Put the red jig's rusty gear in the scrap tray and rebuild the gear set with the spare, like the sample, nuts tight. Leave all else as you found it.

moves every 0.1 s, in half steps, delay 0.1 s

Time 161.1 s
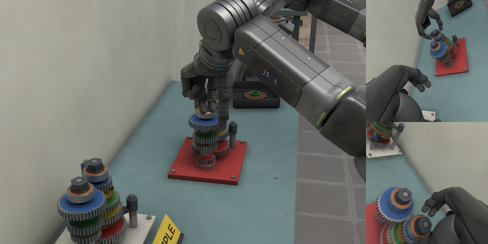C524 R518606529500600500402500479044t515518625i524577626m507577625r490541566l479539560e584558602 L516586453501600500528500404060t515491624i524416626m506415626r490460566l478461560e572572385

hold
R502498501500532500500t500506500i500494500m500496501e497476478
R502500501500564500500
R503498500502582501500t500506500m500495500
R502496501502580501500t500505500i499494500m500494500
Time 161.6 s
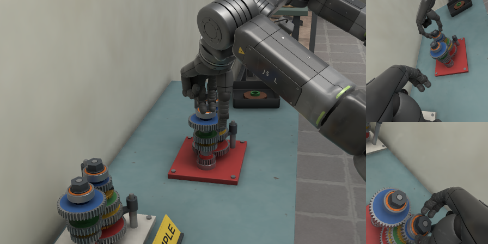C524 R518606529500600500400500507035t515522625i524571626m507573626r490541566l479539560e583554599 L516586453501600500528500404060t515491624i524416626m506415626r490460566l478461560e572572385

R502496501500554500500t500505500i500494500m500494500
Rt500505500i500494500m500495500
R504500505t500505500i500494500m500494500
Rt500501500i500499500m500494500
R503500502t500502499i499497499m500499499
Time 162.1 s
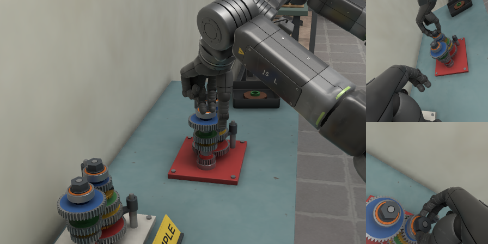C524 R518606529500600500407500537024t515527625i524566626m507566626r490541566l479539560e581550590 L516586453501600500528500404060t515491624i524416626m506415626r490460566l478461560e572572385

Rt501515495i498492497m499495497r500500498l500500498
Rt502528490i498486495m499489494r500500497
Rt503535485i498482493m499484493l501500497
Rt503534486i498482494r500500497
R502496501500504500500r500500497l501501497
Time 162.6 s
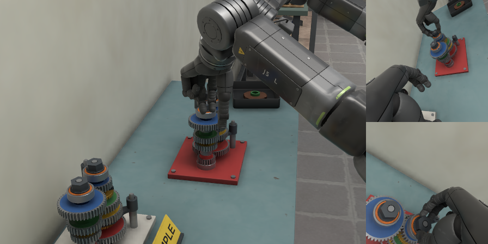C524 R518606529500600500407500537021t515529624i524565625m506565625r490540563l479539557e581550590 L516586453501600500528500404060t515491624i524416626m506415626r490460566l478461560e572572385

R502496501500520500500
R502498501500536500500r500500497l500500498
R502498501500546500500t504533486l500500498
R503498502500550500500
R503498502500550500500t508526491i497488496m499487495r500501497l500501498
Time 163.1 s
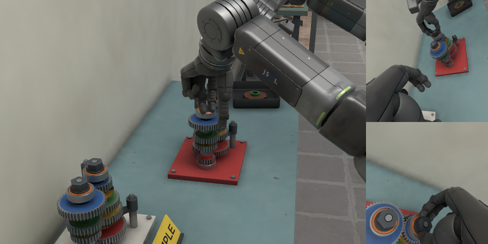C524 R518606529500600500419500559020t511529624i525563625m506566625r490540560l479540554e579549584 L516586453501600500528500404060t515491624i524416626m506415626r490460566l478461560e572572385

R503498502500550500500t509527490l500501498
R505496504500550500500t511530488i497486495m499485493
R503496502500550500500t511533486i497484494m500484492r500501498l500501498
R502498501501550498500t512533486m500485493
R502496501500550500500r499501499
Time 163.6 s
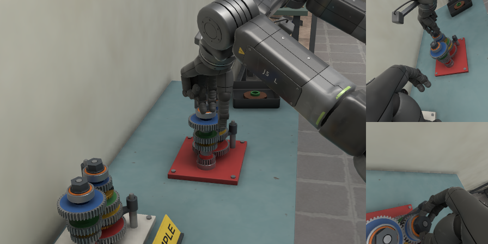C524 R518606529500600500455500589018t508530623i526562625m507565625r490542556l478542551e575549571 L516586453501600500528500404060t515491624i524416626m506415626r490460566l478461560e572572385

R502496501500550500500t515532486r499501500e481526461
R502496501500550500500
R503496502498540499500t518532486i495485494m499483492r500501500
R503496502498526499500
R502496501498518499500
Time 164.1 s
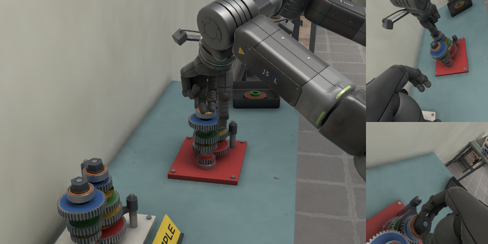C524 R518606529500600501488499599018t507531623i525561625m507565625r490543556l478542551e572553565 L516586453501600500528500404060t515491624i524416626m506415626r490460566l478461560e572572385

R502496501500518500500t520533486
R502496501499518502500
R503496502499518502500t522533485m498483492e502494481
R502496501497518500500
R502498501500496500500t524533485e497506500
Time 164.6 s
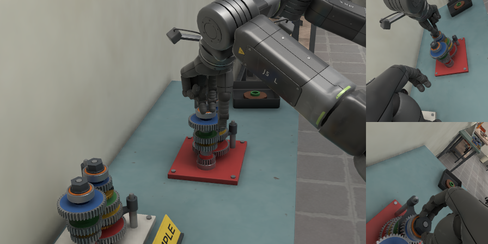C524 R518606529500600501501499600017t506531623i524562625m507565625r490543556l478542551e571554561 L516586453501600500528500404060t515491624i524416626m506415626r490460566l478461560e572572385

hold
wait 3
R502496501t514519495i498491497m499490496
Rt501502500i500499500m500499500
Rt500499500i500501500m500501500
Rt501498500i500501500m501502500
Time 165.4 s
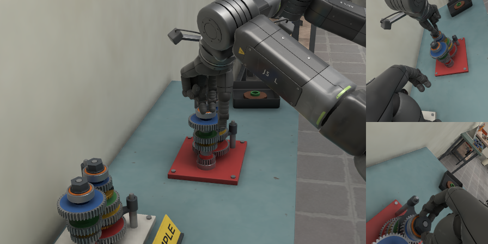C524 R518606529500600501497499600019t505530623i525563625m505564625r490543556l478542551e571554562 L516586453501600500528500404060t515491624i524416626m506415626r490460566l478461560e572572385

Rt502498500i499502500m500503500
Rt502498500i500502500m500504500
R503496502t505491500i499509500m500508500r500499502l500499501
R503494502500498500500t508485501i499515500m500513500r500498506l501498505
R503484502500492500500t508482501i499518500m500516500r500499505l500498504
